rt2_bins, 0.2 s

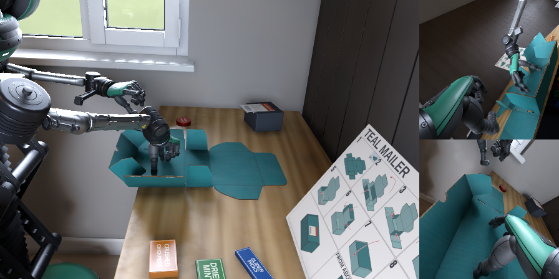R 462 32 854, 1 3 -100, 17 99 3, 96, tips 15 -13 123, 23 106 124, 6 107 125, -10 40 66, -22 39 60. L 383 224 954, 74 -23 -63, -44 53 -72, 28, tips 16 -17 106, 16 -76 108, 6 -44 74, -10 -41 66, -21 -39 60. Base. Camera 563 -953 1419, 4 90 -43, 100 -2 5

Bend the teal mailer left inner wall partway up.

0 128 128 128 128 128 128 17 128 128 128 128 128 128 128 128 128 128 128 128 128 128 128 126 147 111 123 116 145 182 128 128 128 128 128 128 128 128 128 128 128 128 128 128 128 128 128 128
